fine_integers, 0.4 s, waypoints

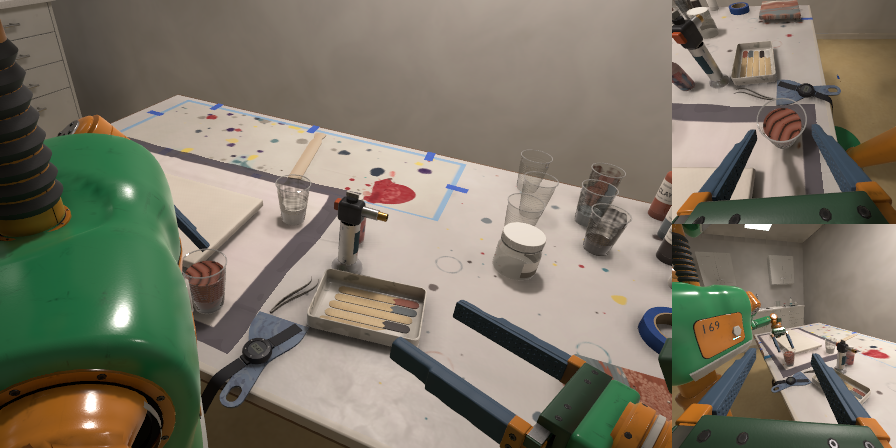R 325 -70 1064, -39 92 -7, 91 38 -17, 80. L 138 358 857, 55 -48 -68, -62 -78 4, 80. Camera 137 -286 1355, 31 76 -57, 94 -35 5
32514,-7031,106413,-10500,-13315,-7539,8000,13827,35815,85711,24970,-8508,10594,8000

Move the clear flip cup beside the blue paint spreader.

32524,-7051,106406,-10481,-13311,-7550,8000,16654,33465,81204,25025,-8644,10433,7700
